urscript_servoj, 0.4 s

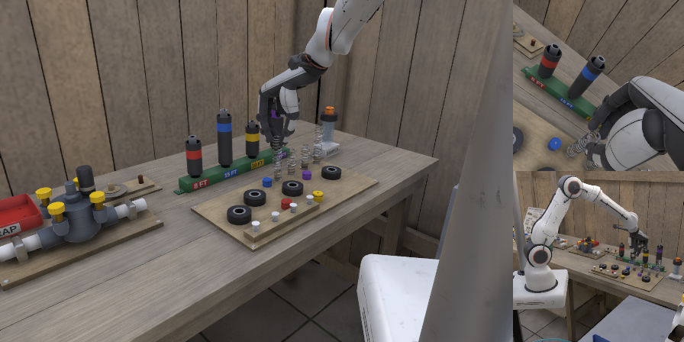R joints -24 26 100 31 31 -67, 625 342 914, 0 0 -100, 62 79 0, 17, tips 22 48 176, 33 88 178, 9 84 178, -14 57 91, -30 56 82. Torso joints 488. Base. Camera -270 280 1218, 90 12 -41, 13 -99 1
servoj([-0.4206, 0.4485, 1.7371, 0.5450, 0.5343, -1.1628])
rq_move(223)
set_thumb([0.022, 0.048, 0.176])
set_index([0.033, 0.088, 0.178])
set_middle([0.009, 0.084, 0.178])
set_ring([-0.014, 0.057, 0.091])
set_little([-0.030, 0.056, 0.082])
set_torso([0.488])
set_base([0.000, 0.000, 0.0000])

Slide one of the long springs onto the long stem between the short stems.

servoj([-0.4200, 0.4082, 1.7131, 0.4569, 0.5943, -1.0974])
rq_move(253)
set_thumb([0.022, 0.057, 0.174])
set_index([0.032, 0.081, 0.176])
set_middle([0.008, 0.081, 0.176])
set_ring([-0.014, 0.058, 0.085])
set_little([-0.029, 0.058, 0.076])
set_base([0.000, 0.000, -0.0001])
